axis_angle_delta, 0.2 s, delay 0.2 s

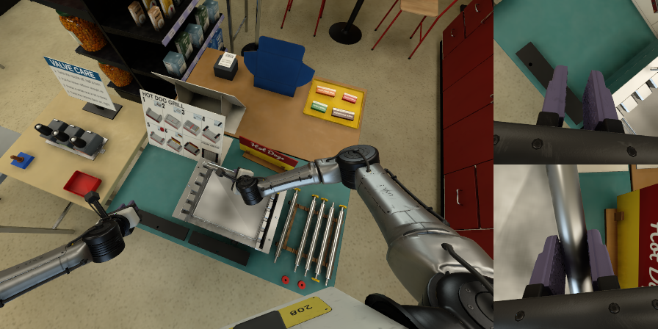R 459 -50 182, 62 13 -77, 70 -54 47, 25. L 417 330 300, 62 6 -78, 10 -100 0, 20. Base. Head -17 69. Camera 213 -16 942, 35 -11 -93, -29 -96 0

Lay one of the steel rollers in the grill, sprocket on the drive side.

right position: 0.0 0.0 -0.9; rotation: -0.25 0.42 0.87 0.4; gripper: 0.0
left position: 0.0 0.0 0.0
base: 0.0 0.0 0.0
